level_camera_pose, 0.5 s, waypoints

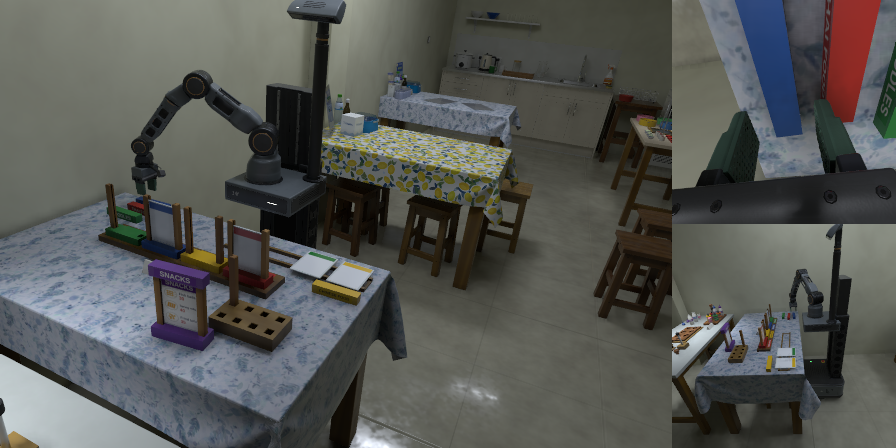R -719 761 1834, 0 100 0, -37 0 -93, 50. Base. Camera 839, 3 42 91, 100 -8 0
R320690708500600500463500407050 B500500500

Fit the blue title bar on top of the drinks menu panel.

R321705709500600500463500407010
